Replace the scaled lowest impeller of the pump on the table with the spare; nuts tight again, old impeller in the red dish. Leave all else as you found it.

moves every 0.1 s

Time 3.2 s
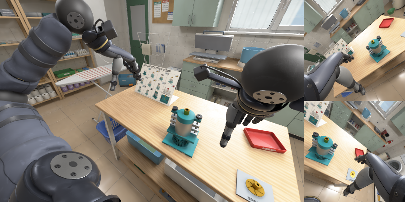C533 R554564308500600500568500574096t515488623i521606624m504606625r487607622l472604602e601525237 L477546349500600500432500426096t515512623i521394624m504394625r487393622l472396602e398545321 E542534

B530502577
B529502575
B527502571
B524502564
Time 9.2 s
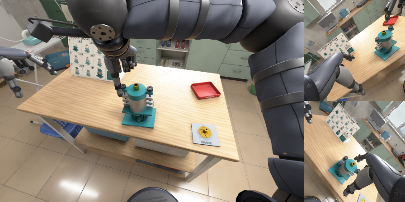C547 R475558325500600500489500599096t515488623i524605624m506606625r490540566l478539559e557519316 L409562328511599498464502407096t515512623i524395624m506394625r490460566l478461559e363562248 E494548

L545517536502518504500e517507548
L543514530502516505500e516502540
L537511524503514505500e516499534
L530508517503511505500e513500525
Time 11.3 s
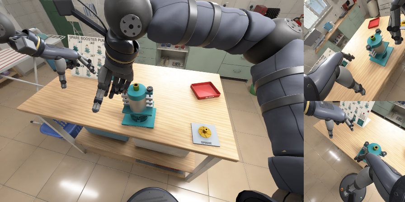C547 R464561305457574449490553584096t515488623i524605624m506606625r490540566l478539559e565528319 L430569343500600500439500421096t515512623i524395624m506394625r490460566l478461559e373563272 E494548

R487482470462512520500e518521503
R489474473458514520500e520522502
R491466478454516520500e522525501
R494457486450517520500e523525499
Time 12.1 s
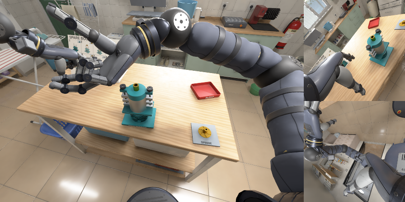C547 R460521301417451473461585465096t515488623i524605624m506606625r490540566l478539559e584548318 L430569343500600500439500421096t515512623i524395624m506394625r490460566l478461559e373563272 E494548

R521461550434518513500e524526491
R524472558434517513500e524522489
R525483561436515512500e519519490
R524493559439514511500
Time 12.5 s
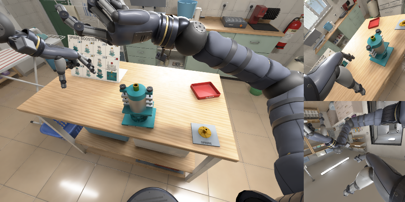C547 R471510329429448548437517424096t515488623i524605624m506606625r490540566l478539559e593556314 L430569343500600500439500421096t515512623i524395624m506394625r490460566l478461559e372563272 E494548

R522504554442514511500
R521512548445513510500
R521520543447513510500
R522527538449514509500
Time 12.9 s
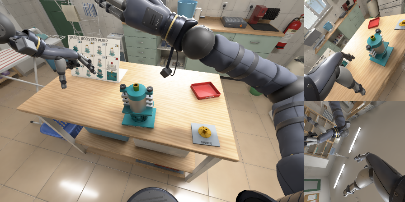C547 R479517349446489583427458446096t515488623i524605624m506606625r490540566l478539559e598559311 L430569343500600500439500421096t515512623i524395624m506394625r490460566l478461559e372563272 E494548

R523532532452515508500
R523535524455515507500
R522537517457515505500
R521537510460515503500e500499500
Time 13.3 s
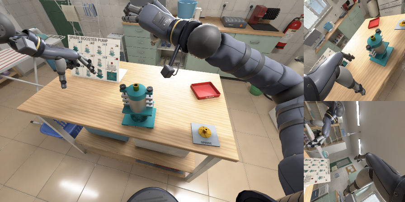C547 R491536361465549579428431511096t515488623i524605624m506606625r490540566l478539559e600559310 L430569343500600500439500421096t515512623i524395624m506394625r490460566l478461559e372563272 E494548

R520536502464515501500e498499501
R519536496466514499500e499497501
R520533490468512497500e501496500
R520531486471511496500e500498500
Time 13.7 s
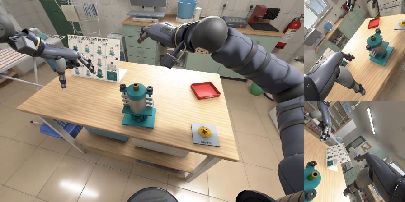C547 R500553357479583551434449555096t515488623i524605624m506606625r490540566l478539559e600558310 L430569343500600500439500421096t515512623i524395624m506394625r490460566l478461559e373563272 E494548

R519527483474511495500e499498501
R517524481476510495500e499497501
R516520481479508495500e498499501
R515517482482507494500
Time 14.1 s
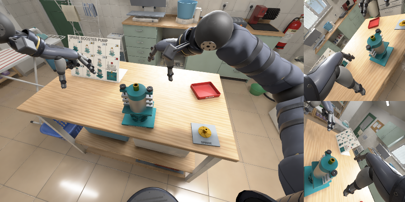C547 R508564348490597522441477577096t515488623i524605624m506606625r490540566l478539559e600558310 L430569343500600500439500421096t515512623i524395624m506394625r490460566l478461559e373562272 E494548

R514514483484506494500
R513510485487505495500
R511507487489504496500
R508505489492503496500
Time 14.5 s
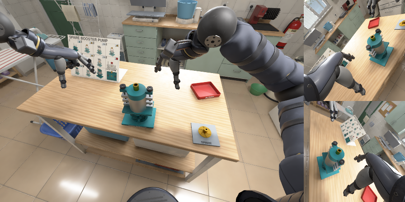C547 R514568341498600504446496584096t515488623i524605624m506606625r490540566l478539559e600557309 L430569343500600500439500421096t515512623i524395624m506394625r490460566l478461559e372563272 E494548

R505504492495502497500e499502501
R502502496497501498500
R501501499
hold
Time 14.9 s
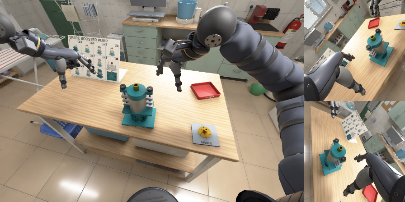C547 R515569339500600500447500585096t515488623i524605624m506606625r490540566l478539559e600557310 L430569343500600500439500421096t515512623i524395624m506394625r490460566l478461559e373563272 E494548

hold
hold
R493501503500508501500t500508501i500489501m500492500 L506500501500509500500t500492501i500511501m500508500
R486504507500518501500t500512501i500485501m500488500 L512500503500519500500t500488501i500515501m500512500
R477508512500529500500t500512501i500487500m500488500e466489519 L518502506499528500500t500488501i500513500m500512500e506503509
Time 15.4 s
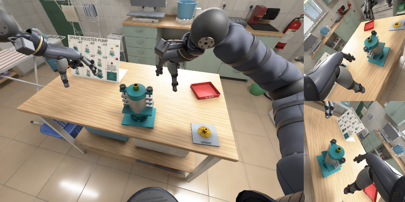C547 R512570341499600500458500591088t515495624i524595626m506599625r490540566l478539559e596557313 L432569344500600500429500430088t515505624i524405626m506401625r490460566l478461559e374563275 E494548

R471511515500538500500t500512500i500489500m500488500e457472521 L522503508499535500500t500488500i500511500m500512500e521503528
R469513516500542500500t500513500i500488500m500488500e452460518 L524502508500538500500t500487500i500512500m500512500
R472514515500541499500t500513500i500487500m500488500e450458513 L526503508500539499500t500487500i500513500m500512500
R480513511501533499500t500512500i500488500m500488500e457465507 L526502507500539500500t500488500i500512500m500512500
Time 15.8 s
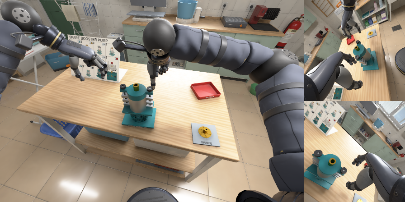C547 R500576347500600499516501599058t515510624i524580625m506585625r490540566l478539559e576542320 L443570347501600500402500478058t515490624i524420625m506416625r490460566l478461559e385564287 E494548

R488512507501524500500t500511500i500495500m500488500e471475502 L525504506500539500500t500489500i500505500m500511500
R496507503500513501500t500503500i500496500m500495500e486487500 L526504506501539500500t500497500i500504500m500505500e535487528
Rt500502500m500496500e496496500 L527504507501538500500t500498500m500504500e532475525
Rt500499500i500499500m500499500e500500500 L526505507500538500500t500501500i500501500m500501500e534467522
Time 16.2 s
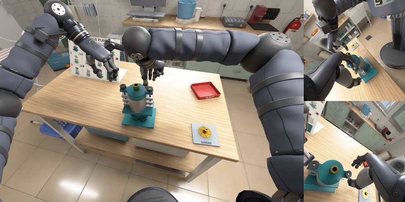C547 R497579349500600500538500593042t515518624i524574625m506575625r490540566l478539559e568535320 L454572349500600500407501536042t515482624i524426625m506425625r490460566l478461559e400558300 E494548

Rt501509498i499495499m500494498r500500499l501500499e500501500 L524507507500538500500t501490498i499505499m500506498r500500499l500500499e538467520
Rt500503500i500499500m500499500r500501500l501500500 L520507506501534500500t500497500i500501500m500501500r499500500l501500500e538473516
Rt500509499i500495499m500496499r500500499l500500499 L517508505501530500500t500491499i500505499m500505499r500500499l500500499e537477513
Rt499498501i500502501m501502501r500500501l500500501 L515509504500528500500t499503501i500498501m500498501r500500501l500500501e537473509
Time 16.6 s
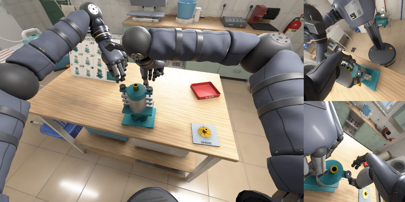C547 R497579349500600500537500593034t516523624i523571625m506571625r490540566l479539559e568535320 L462575352500600499433501574033t516477624i523429625m506428625r490460566l479461559e417545307 E494548

Ri500502500 L511510503500525500500i500498500e533472505
Rm500502501 L506509502501519500500e524478502
Rt500498500 Le511490501
Rr500500499 L500502500
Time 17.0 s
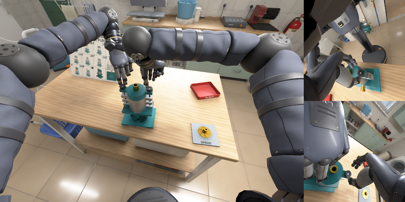C547 R497579349500600500537500593036t515521624i524573625m506573625r490540567l479539560e568535320 L466579353500600500461500592037t515479624i524427625m506427625r490460567l478461560e427536308 E494548

L499501500500500500500
R499500500
hold
hold
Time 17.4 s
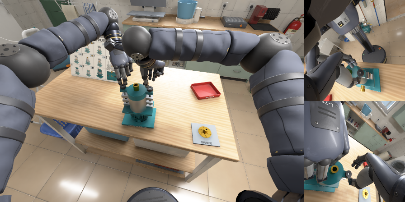C547 R497579349500600500537500593037t515521624i524573625m506573626r490540566l479539560e568535320 L466579353500600500461500592037t515479624i524427625m506427625r490460567l478461560e427537308 E494548

hold
R500505500e501497499 L499504500
R500510500e501496499 L499509500
R501514500e501496499 L499514500
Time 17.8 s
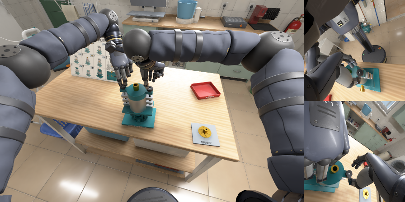C547 R497581349500600500537500593037t515521624i524573625m506573626r490540566l479539560e568535320 L466581353500600500461500592037t515479624i524427625m506427625r490460567l478461560e427537308 E494548

R501516500t500504500i500497500m500495500e501500500 L500517499t500495500i500503500m500504500
R500515500t500505500i500496500 L500515499t500494500i500504500m500505500
R500511499m500494500 L500511500
R500506499t500504500i500496500m500494500 Lt500495500i500504500m500505500
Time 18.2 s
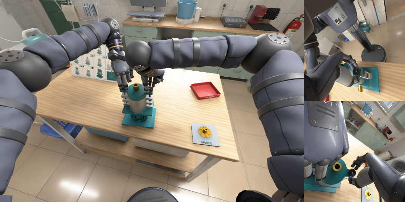C547 R497587349500600500537500593028t515525624i524569625m506568626r490540566l479539560e568536320 L466587353500600500461500592028t515474624i524431625m506431625r490460567l478461560e426541309 E494548

Rt500504500i500496500m500494500 Lt500496500i500504500m500505500
Rt500504500i500496500m500494499 Lt500496500i500504500m500505500
Rt500499500i500496500m500500499 Lt501500500i500504500m501500500
Ri500496500 L500500500i500504500
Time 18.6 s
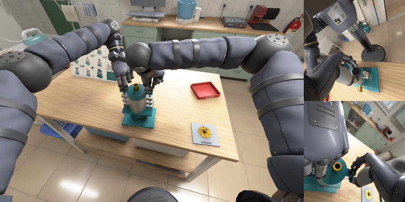C547 R497588349500600500537500593023t515526625i524565625m506565626r490540566l479539560e568536321 L466588353500600500461500592023t515473625i524435625m506434626r490460567l478461560e425541309 E494548

Ri500496500 Lt501493498i500502499m500504498r500500499
R500500500500496500500t500507499i500498500m500496499 L500500500500496500500t501482495i499506498m499510497r500500497l501499498
R500500500500477500500t501515496i499495498m500492497r500500497l500500498 L500500500500477500500t502475492i498510497m499513495e477497493
R500500499500456500500t501516496i499494498l501500497 L500500500501456500500i498510497r500500497l501499497
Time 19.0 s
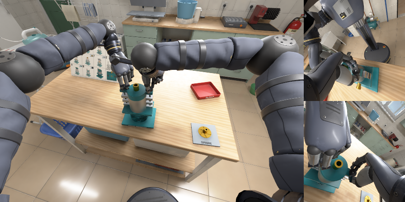C547 R497588349500600499515501599020t516528624i524563625m506563625r490540564l479539559e572536320 L466588353500600500440500580019t515470624i524435625m506436625r490460564l479460558e422540308 E494548

R500499499501446500500t501518494i499493497m500492497r500500497e547508487 L500499499500447500500t503475491i498512496m500512495r500500497e445494479
R500499500501445500500t501520493i499491497m500490496r500500497l501501497 L500499499500445499500t503472489i498514495m500513494r500500497l500500498
R501499500500448501500t501523492i498490496m500489495r500500497e537509486 L500499499500448499500t504469487i498515495m500515494r500500497l500500498e452488471
R501499500500451501500t501526491i498489496m499487495r500500497l500500498 L500499499500451499500r500500497l500500498
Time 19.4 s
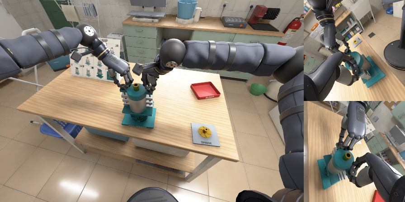C547 R497588349501600499447501585019t516529624i524562625m507563625r490540561l479540556e590540314 L466588353500600500403500523018t514470624i524436625m506437625r490460561l479460556e400537298 E494548

R500499500500454501500t501528489i498487495m499486494r500500497l500500498e517510493 L500499500500454500500l500499498
R501499500500456501500t501530488m499485493l500500498 L500499500500456500500m499515493r500499497l500499498
R501499501500457501500r500501497l500501498 L500500500501457499500e489468478
R500499501500460501500t501529488l500501498e495512504 L500499500501460499500r500499498l500499498
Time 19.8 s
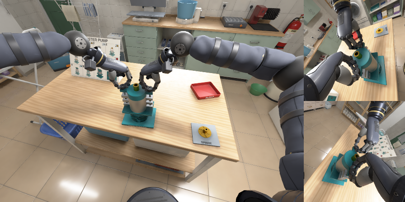C547 R497588349501600500404501527018t516530624i524562624m506563625r491540558l479540553e594546313 L466588353500600500413500451018t514469624i524436625m507437625r490459558l478459553e391526288 E494548

R500499501500463501500 L501499500500463500500
R500499501500464501500r499501499l500501499 L501500500500465500500
R500499500500467501500e481508509 L501500500500467500500t505469487r499499499l500500499e543443489
R500499500500470500500 L501500500500470500500
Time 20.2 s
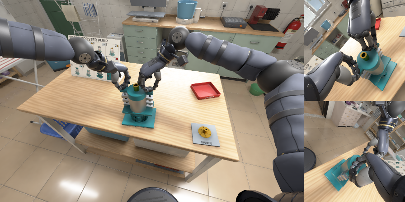C547 R497588349500600500403500476018t516530624i524562624m506563625r490541556l478541552e588550317 L466588353501600500448500415018t514469624i524436625m507437625r490458557l478458551e401505282 E494548

R500499500500471500500r500502499l500501499 L500499500499471501500e547461492
R499499500500471500500 L500499500499470501500e535479497
R499499500500466499500 L500500501500466500500e526489502
R499499500501461499500 L500500501501461500500e518499508
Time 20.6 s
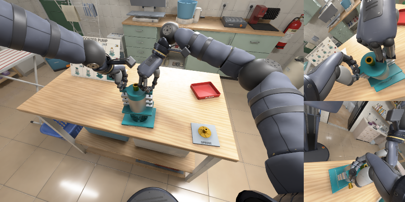C547 R497588349500600500425500434018t516530624i524562624m506563625r490543556l478542551e576552321 L466588353500600500493500400018t515469624i524436625m507437625r490458556l478458551e417493280 E494548

R499499500500466500500t500518494i498492497m500490496 L500500501500465500500t503481493i498509497m499509496e509507512
R499499500500482500500t500503500i500499500m500498500 L500499501500481500500t500497499i500502499m500502499e500509509
R499499500500503499500t500499500i500501500m500501500 L500500501500502500500t500501500i500499500m500499500e482513506
R499499500500526499500t500498500i500502500m500503500 L500500500500525500500t500501500i500497500m500497500e457526503
